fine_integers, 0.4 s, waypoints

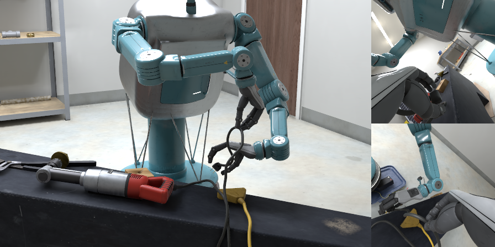R 593 -4 640, -7 -40 -91, 16 90 -41, 3, tips 13 31 126, 20 49 125, 8 49 126. L 475 -23 467, -24 -66 -71, 46 57 -68, 46, tips 15 -17 124, 21 -77 125, 4 -78 126. Camera 1962 -900 1101, -86 43 -27, 45 89 0
59290,-398,63960,-2655,-30280,6422,269,1295,3139,12606,1988,4878,12495,813,4938,12626,47506,-2338,46706,-8264,-27499,11743,4585,1495,-1657,12408,2108,-7706,12520,361,-7779,12561

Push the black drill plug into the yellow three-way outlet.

59274,-363,64023,-2633,-30278,6430,0,1850,6569,11188,1943,3218,11684,470,3920,12034,47621,-2293,46528,-9644,-26944,12080,2212,1499,-2865,12409,2107,-6656,12524,411,-6770,12516
